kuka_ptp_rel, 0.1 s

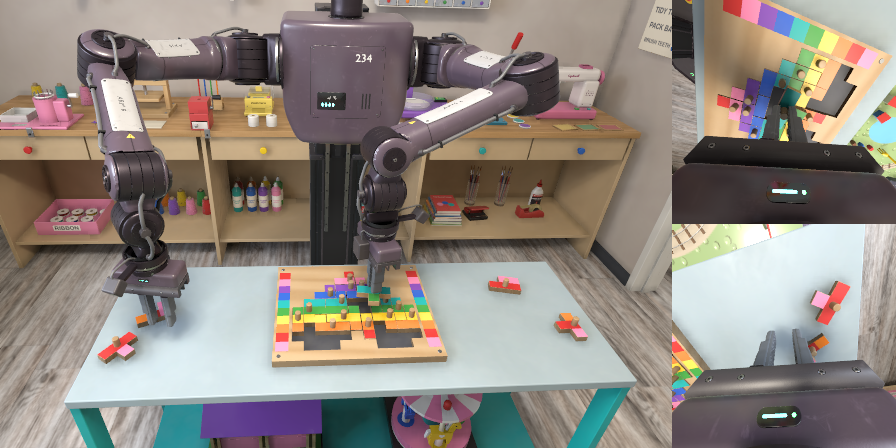R joints 103 52 -125 84 -66 10 -49, 520 -359 66, 0 0 -100, -16 -99 0, 24. L joints 97 18 -111 98 -71 4 93, 448 42 77, 0 0 -100, 97 24 0, 10. Torso joints 707. Base. Camera 1133 -96 651, -84 7 -53, 6 100 3

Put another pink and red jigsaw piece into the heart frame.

R: PTP_REL {A1 -1.44, A2 0.88, A3 1.29, A4 -3.73, A5 -0.69, A6 0.35, A7 -5.03}
L: PTP_REL {A1 -0.50, A2 -0.38, A3 0.29, A4 0.20, A5 0.10, A6 -0.40, A7 2.69}
L: GRIP(0.0)
SET_torso({t1 -0.8})
